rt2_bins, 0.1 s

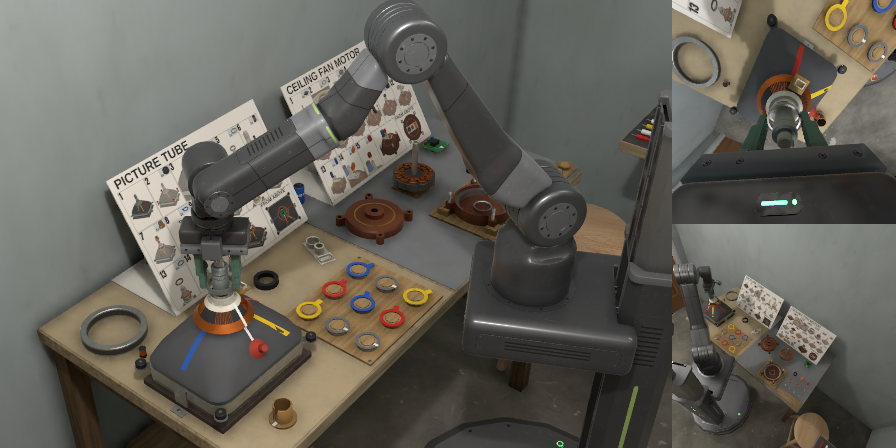R 591 208 210, -1 -1 -100, -99 -15 1, 46. Base. Camera 152 1361 1198, 16 -80 -58, -98 -20 0

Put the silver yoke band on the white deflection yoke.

0 128 128 128 128 128 128 169 128 128 128
